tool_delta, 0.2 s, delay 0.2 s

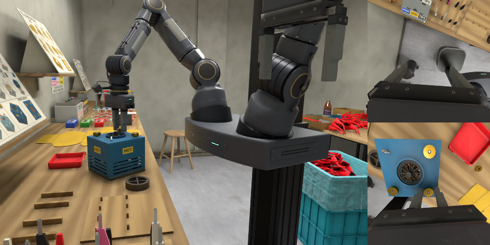R -228 194 980, 0 100 0, -78 0 62, 31. L 171 -6 435, 0 100 0, -47 0 88, 110. Base. Camera 337, 0 17 99, 100 -2 0

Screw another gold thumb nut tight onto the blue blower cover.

R499500500501500399500 L500500500500500500500 B500500500
